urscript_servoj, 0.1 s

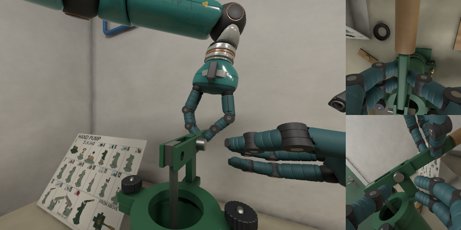R joints 42 51 -38 121 -61 30 -114, 377 26 310, 6 100 -6, 86 -8 -50, 29, tips 0 -24 145, 12 22 147, -12 23 147. L joints 121 43 -97 86 -61 92 -29, 451 90 320, -11 19 -98, -3 -98 -19, 5, tips 0 11 145, 12 -11 146, -12 -11 146. Torso joints 479. Base. Head 25 0. Camera 190 38 357, 91 42 0, 42 -91 0
servoj([0.7396, 0.8858, -0.6696, 2.1077, -1.0601, 0.5226, -1.9947]) # right
rq_move(197) # right
set_thumb([0.000, -0.024, 0.145]) # right
set_index([0.012, 0.022, 0.147]) # right
set_middle([-0.012, 0.023, 0.147]) # right
servoj([2.1156, 0.7433, -1.6865, 1.4979, -1.0713, 1.6125, -0.5060]) # left
rq_move(245) # left
set_thumb([0.000, 0.011, 0.145]) # left
set_index([0.012, -0.011, 0.146]) # left
set_middle([-0.012, -0.011, 0.146]) # left
set_torso([0.479])
set_base([0.000, 0.000, 0.0000])
set_head([0.4349, -0.0006])

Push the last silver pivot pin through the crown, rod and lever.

servoj([0.8172, 1.0041, -0.6817, 2.0282, -1.0597, 0.6681, -1.9540]) # right
rq_move(195) # right
set_index([0.012, 0.023, 0.147]) # right
servoj([2.1167, 0.7443, -1.6865, 1.4994, -1.0730, 1.6119, -0.5047]) # left
rq_move(255) # left
set_thumb([0.000, -0.017, 0.127]) # left
set_index([0.012, 0.014, 0.132]) # left
set_middle([-0.012, 0.012, 0.135]) # left
set_base([0.000, 0.000, -0.0001])
set_head([0.4337, 0.0011])
